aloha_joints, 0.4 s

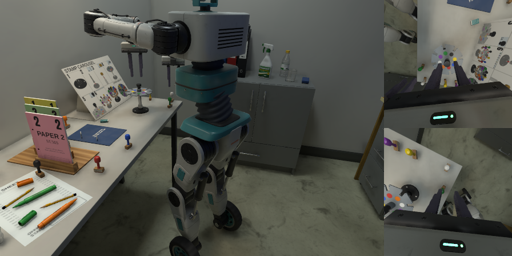R joints 97 37 -109 112 -91 75 -60, 405 -139 898, 0 0 -100, -71 -70 0, 39. L joints 97 20 -95 87 97 -87 -157, 484 63 979, 0 0 -100, 69 73 0, 37. Torso joints 388. Base. Camera -627 837 1313, 60 -67 -44, -74 -68 2
[1.696, 0.357, -1.662, 1.524, 1.688, -1.527, -2.739, 0.29, 1.691, 0.643, -1.897, 1.961, -1.582, 1.301, -1.045, 0.30, 0.388, 0.000, 0.000, 0.000]

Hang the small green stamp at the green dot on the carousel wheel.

[1.809, 0.639, -1.643, 1.816, 1.771, -1.595, -2.012, 0.29, 1.617, 0.537, -1.904, 1.896, -1.637, 1.263, -0.573, 0.30, 0.389, 0.000, 0.000, 0.000]
